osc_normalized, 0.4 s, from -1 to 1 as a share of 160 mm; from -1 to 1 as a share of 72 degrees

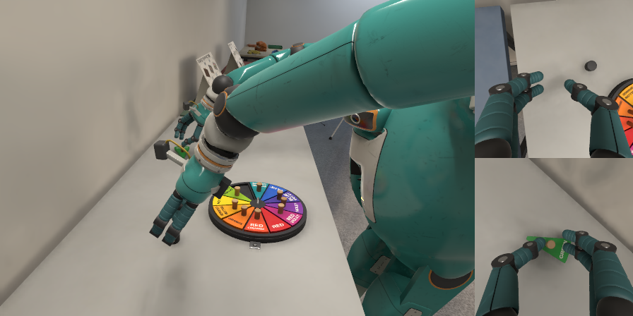R 642 -308 62, 57 9 -82, 57 -75 32, 26, tips 0 -22 145, 12 21 146, -12 21 146. L 508 282 141, 45 -9 -89, -18 -98 1, 32, tips 0 25 146, 12 -24 146, -12 -24 147. Base. Camera 377 701 460, 6 -91 -41, -99 -9 5

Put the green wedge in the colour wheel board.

[0.000, 0.004, -0.152, -0.001, 0.002, 0.000, 0.76, 0.000, 0.032, 0.000, 0.000, -0.029, 0.000, 0.000, -0.030, 0.000, 0.000, 0.000, 0.000, 0.000, 0.000, 0.000, 0.49, 0.000, 0.000, 0.000, 0.000, 0.000, 0.000, 0.000, 0.000, 0.000, 0.000, 0.000, 0.000]
